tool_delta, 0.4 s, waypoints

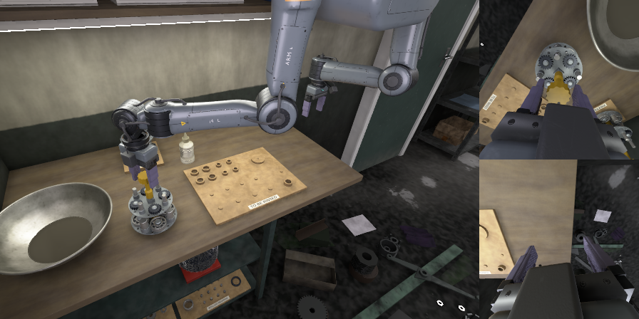R 360 518 1098, 0 100 0, 77 0 64, 94. L -262 517 584, 0 100 0, -89 0 46, 57. Base. Camera 1519, 2 60 80, 100 -4 0

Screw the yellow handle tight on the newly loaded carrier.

R500500500 L500500500500501410492 B500500500
